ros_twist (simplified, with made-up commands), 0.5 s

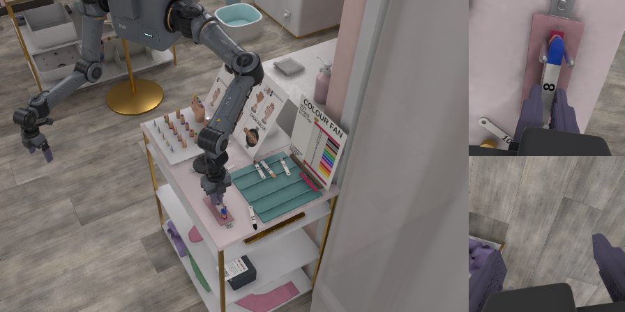R 526 -261 697, 0 0 -100, 0 -100 0, 94. L 445 588 831, 0 0 -100, 86 -50 0, 13. Base. Camera 1297 1164 2097, -60 -36 -71, -51 86 0

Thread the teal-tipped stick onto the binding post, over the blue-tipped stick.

right_twist: {linear: {x: 0.000, y: 0.000, z: 0.000}, angular: {x: 0.00, y: 0.00, z: 0.00}}
right_gripper: {position: 0.094}
left_twist: {linear: {x: 0.001, y: 0.001, z: 0.000}, angular: {x: 0.01, y: 0.00, z: 0.00}}
left_gripper: {position: 0.024}
cmd_vel: {linear: {x: 0.000, y: 0.000}, angular: {z: 0.000}}
